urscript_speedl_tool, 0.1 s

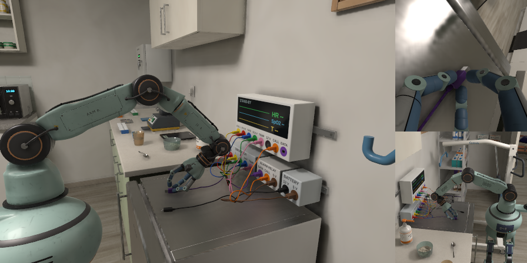R -97 457 909, -73 68 -8, -44 -37 82, 17, tips 0 -16 146, 14 8 146, -15 9 146. Base. Camera 483, 0 24 97, 100 0 0

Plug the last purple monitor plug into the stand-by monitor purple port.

speedl(in_tool([-0.005, -0.004, 0.000, 0.00, 0.00, 0.00]), a=5)
rq_move(231)
set_thumb([0.000, 0.000, 0.000])
set_index([-0.012, -0.009, 0.003])
set_middle([0.011, -0.011, 0.001])
set_base([0.000, 0.000, 0.00])
